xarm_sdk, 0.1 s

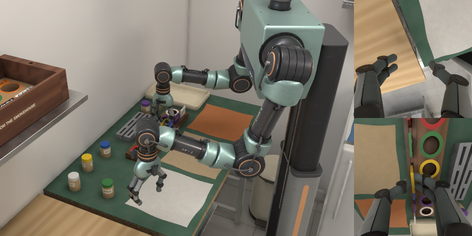R 396 -297 109, -1 0 -100, 89 -45 -1, 1, tips 0 -10 145, 12 8 146, -12 9 146. L 449 225 179, 0 0 -100, -80 -61 0, 66, tips 0 42 146, 12 -41 146, -12 -41 146. Base. Camera 410 1232 1106, -4 -84 -54, -100 4 2
right.set_servo_cartesian([396.3, -296.7, 109.5, -179.6, 0.2, 63.2])
right.set_gripper_position(8)
right.move_thumb(0.0, -9.6, 144.8)
right.move_index(11.5, 8.2, 146.5)
right.move_middle(-11.5, 9.0, 146.1)
left.set_servo_cartesian([448.7, 225.2, 178.6, -179.9, -0.2, -52.7])
left.set_gripper_position(445)
left.move_thumb(0.0, 42.3, 146.0)
left.move_index(11.5, -40.8, 146.5)
left.move_middle(-11.5, -40.8, 146.5)
base.move(0.0, 0.0, 0.0)

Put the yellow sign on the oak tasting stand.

right.set_servo_cartesian([396.4, -294.9, 94.6, -179.5, 0.1, 63.2])
right.set_gripper_position(0)
right.move_thumb(0.0, 0.9, 139.9)
right.move_index(11.5, -1.2, 142.7)
right.move_middle(-11.5, 0.6, 142.6)
left.set_servo_cartesian([449.0, 224.9, 178.6, -179.9, -0.2, -52.7])
left.set_gripper_position(447)
left.move_thumb(0.0, 42.9, 145.5)
left.move_index(11.5, -41.2, 146.5)
left.move_middle(-11.5, -41.2, 146.5)
